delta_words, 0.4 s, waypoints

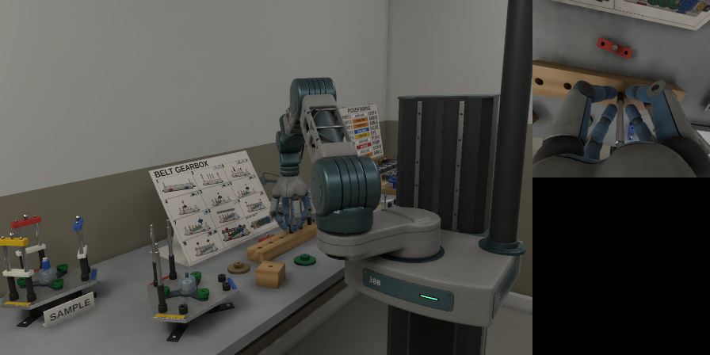R 63 426 1242, 0 100 0, 97 0 26, 28, tips 0 -23 157, 23 0 157, 0 24 157, -23 0 157. Base. Camera 492, -1 22 98, 100 4 0

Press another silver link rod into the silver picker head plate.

R down 3 tipaway 0 open 1t500500500i500500499m500500500r500500500 B500500500
